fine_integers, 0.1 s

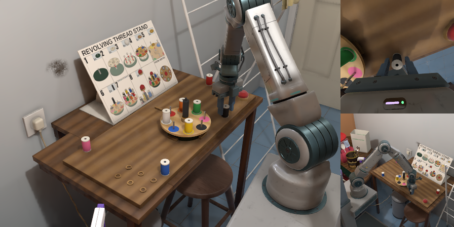R 400 -355 829, -1 0 -100, -43 -90 1, 42. Camera -14 781 1580, 42 -73 -54, -86 -50 0
40043,-35534,82940,30598,-6958,-165,4242

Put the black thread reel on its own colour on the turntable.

40130,-35492,83011,30598,-6954,-159,242
